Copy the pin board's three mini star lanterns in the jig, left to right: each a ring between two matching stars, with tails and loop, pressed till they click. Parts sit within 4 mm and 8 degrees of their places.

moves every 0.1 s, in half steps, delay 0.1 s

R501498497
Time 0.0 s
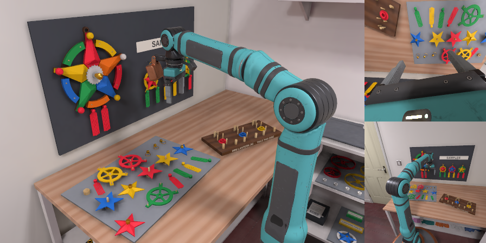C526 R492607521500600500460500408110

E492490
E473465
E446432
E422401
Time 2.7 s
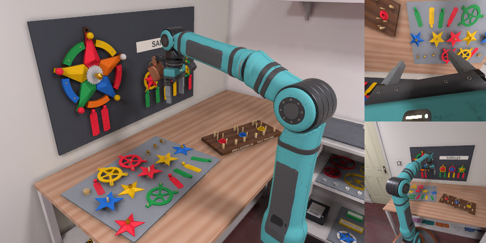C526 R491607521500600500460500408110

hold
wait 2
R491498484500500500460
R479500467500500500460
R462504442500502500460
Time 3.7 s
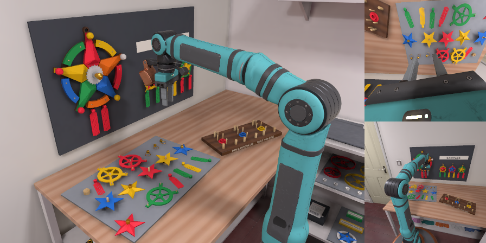C526 R481610506501600500457500410026

R444566421501510502500
R451582430498510501500
R458592438498512501500
R466602450498512501500
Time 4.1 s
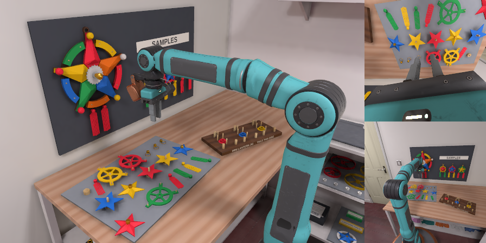C526 R471623493501600500451500413026

R473606460501510502500
R481612472501510502500
R486612478501510502500
R492604484498508501500
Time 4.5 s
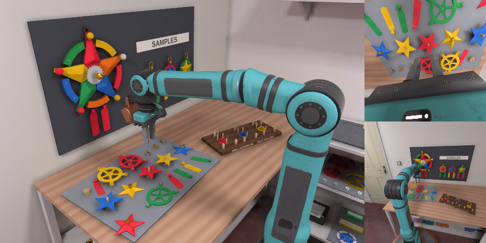C526 R466646485500600501445501417026

R495592489498506501500
R498570494
R501552497
R502538499
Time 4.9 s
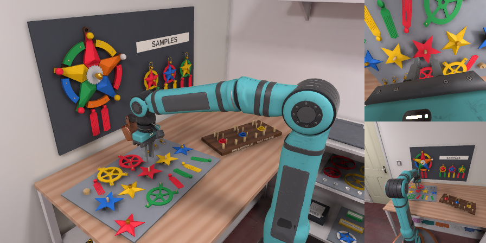C526 R465659484500600500442500418026

R502530499
R502518499
hold
hold
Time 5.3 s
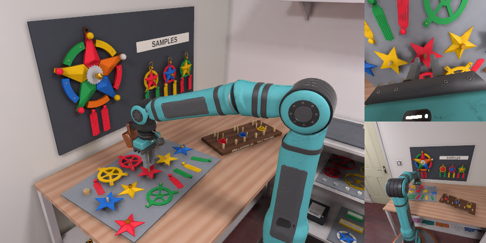C526 R465665484500600500442500418026

R502498499
hold
hold
hold
R502496499
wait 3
R500506500
